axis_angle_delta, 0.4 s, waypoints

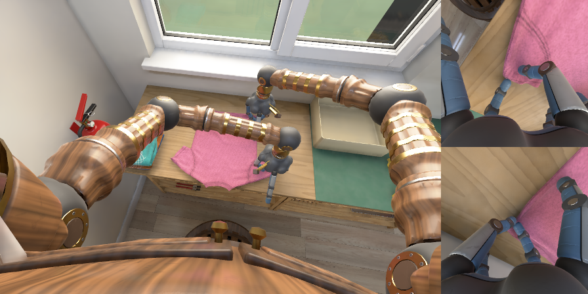R 730 -80 871, 0 0 -100, 0 100 0, 0, tips 0 -8 181, 115 0 177, 0 10 179, -115 0 177. L 463 -157 858, 0 1 -100, 0 100 1, 29, tips 0 24 178, 146 0 158, 0 -25 178, -146 0 157. Base. Camera 101 9 1705, 46 7 -88, 15 -99 0

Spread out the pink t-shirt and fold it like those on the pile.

right position: 0.0 0.0 0.0; thumb: 0.0 3.1 -2.2; index: 0.0 0.0 -0.1; middle: 0.0 -3.9 -3.0; ring: 0.0 0.0 0.0
left position: -0.1 0.5 -0.4; rotation: -1.00 0.07 0.06 0.2; gripper: 1.8; thumb: 0.0 -0.6 0.1; index: 0.0 0.0 0.0; middle: 0.0 0.6 0.1; ring: 0.0 0.0 0.0
base: 0.0 0.0 0.0
